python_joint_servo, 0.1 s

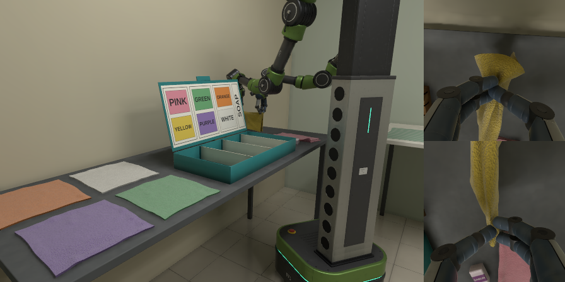R joints -40 30 70 38 -92 102, 480 199 151, 2 -1 -100, 53 -85 2, 0, tips 0 -6 142, 12 7 144, -12 8 144. L joints 14 22 82 36 -88 111, 626 293 151, 3 4 -100, 53 -85 -2, 0, tips 0 1 140, 12 -4 144, -12 -7 145. Torso joints 704. Base. Camera -1161 1046 399, 93 -29 -23, -30 -95 0
right.servo_j([-0.698, 0.515, 1.221, 0.669, -1.601, 1.780])
right.gripper.move(0.000)
right.move_thumb(0.000, -0.006, 0.142)
right.move_index(0.012, 0.007, 0.144)
right.move_middle(-0.012, 0.008, 0.144)
left.servo_j([0.241, 0.377, 1.436, 0.628, -1.535, 1.934])
left.gripper.move(0.000)
left.move_thumb(0.000, 0.001, 0.140)
left.move_index(0.012, -0.004, 0.144)
left.move_middle(-0.012, -0.007, 0.145)
torso.move(0.704)
base.move(0.000, 0.000, 0.000)

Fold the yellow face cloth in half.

right.servo_j([-0.698, 0.514, 1.243, 0.670, -1.620, 1.796])
right.move_thumb(0.000, 0.015, 0.129)
right.move_index(0.012, -0.011, 0.135)
right.move_middle(-0.012, -0.010, 0.135)
left.servo_j([0.240, 0.378, 1.454, 0.628, -1.552, 1.948])
left.move_thumb(0.000, -0.017, 0.129)
left.move_index(0.012, 0.012, 0.135)
left.move_middle(-0.012, 0.012, 0.135)
